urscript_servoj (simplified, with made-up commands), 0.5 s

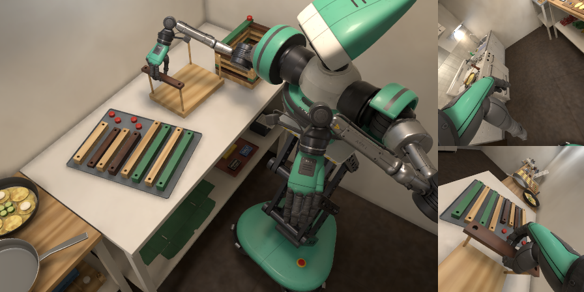R joints -25 43 72 88 74 -95 -57, 206 -666 196, 0 -2 -100, 98 21 0, 25, tips 15 26 124, 24 66 125, 6 66 125, -10 43 56, -20 38 56. L joints 107 53 -71 121 75 -115 87, 409 198 451, 0 1 -100, -87 -50 0, 96, tips 15 12 123, 21 -106 124, 4 -106 125, -13 -107 122, -28 -104 102. Torso joints 387. Base. Camera 851 445 1244, -41 -48 -77, -74 67 -3
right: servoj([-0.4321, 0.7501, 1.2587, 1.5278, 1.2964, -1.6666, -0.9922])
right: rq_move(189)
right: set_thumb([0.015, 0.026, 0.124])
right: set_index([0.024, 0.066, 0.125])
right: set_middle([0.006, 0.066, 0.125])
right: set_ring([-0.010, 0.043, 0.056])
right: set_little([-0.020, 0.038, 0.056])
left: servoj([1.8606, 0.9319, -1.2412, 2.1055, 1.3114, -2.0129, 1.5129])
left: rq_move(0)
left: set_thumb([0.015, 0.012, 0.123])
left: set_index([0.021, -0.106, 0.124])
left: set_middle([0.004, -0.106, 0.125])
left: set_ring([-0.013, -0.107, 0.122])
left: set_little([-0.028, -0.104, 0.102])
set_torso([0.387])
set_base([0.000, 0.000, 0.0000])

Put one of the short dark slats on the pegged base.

right: servoj([-0.4292, 0.7433, 1.2451, 1.5158, 1.2909, -1.6520, -1.0052])
right: rq_move(229)
right: set_thumb([0.018, 0.045, 0.119])
right: set_index([0.023, 0.055, 0.122])
right: set_middle([0.006, 0.058, 0.123])
right: set_ring([-0.010, 0.042, 0.056])
right: set_little([-0.019, 0.038, 0.057])
left: servoj([1.8606, 0.9289, -1.2424, 2.1030, 1.3102, -2.0131, 1.5130])
set_base([0.000, 0.000, 0.0003])
